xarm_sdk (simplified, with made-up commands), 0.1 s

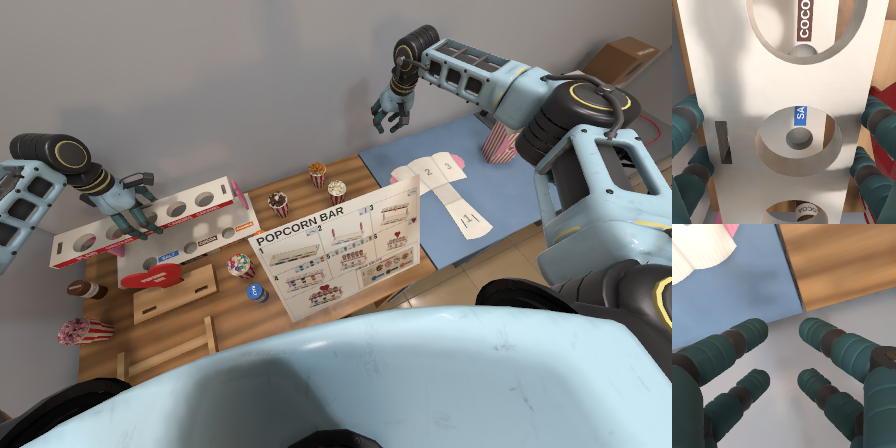R 649 -289 239, 26 -1 -97, 11 99 2, 17, tips 19 -17 131, 19 17 131, -19 17 131, -19 -17 131. L 508 395 180, -1 -1 -100, -97 -22 2, 81, tips 19 47 131, 19 -50 131, -19 -50 132, -19 47 131. Base. Head -13 62. Camera 119 -13 686, 46 -11 -88, -22 -97 0
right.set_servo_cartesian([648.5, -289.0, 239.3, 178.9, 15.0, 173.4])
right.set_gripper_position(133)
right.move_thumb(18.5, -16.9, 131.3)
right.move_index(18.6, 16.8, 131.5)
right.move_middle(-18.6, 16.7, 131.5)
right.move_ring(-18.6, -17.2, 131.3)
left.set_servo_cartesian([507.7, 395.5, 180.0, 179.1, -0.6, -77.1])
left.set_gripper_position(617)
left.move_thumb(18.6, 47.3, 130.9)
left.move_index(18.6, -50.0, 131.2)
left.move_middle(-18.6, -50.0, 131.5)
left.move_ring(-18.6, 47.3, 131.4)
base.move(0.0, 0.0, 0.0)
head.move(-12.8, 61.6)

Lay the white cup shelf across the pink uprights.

right.set_servo_cartesian([648.4, -289.5, 239.2, 178.8, 15.0, 173.4])
right.set_gripper_position(136)
right.move_thumb(18.5, -17.2, 131.5)
right.move_index(18.6, 16.9, 131.4)
right.move_middle(-18.6, 16.8, 131.4)
right.move_ring(-18.6, -17.3, 131.2)
left.set_servo_cartesian([562.7, 391.2, 166.9, 180.1, 0.1, -77.0])
left.set_gripper_position(503)
left.move_thumb(18.6, 18.1, 127.4)
left.move_index(18.6, -4.1, 123.2)
left.move_middle(-18.6, -4.1, 123.5)
left.move_ring(-18.6, 2.9, 122.2)
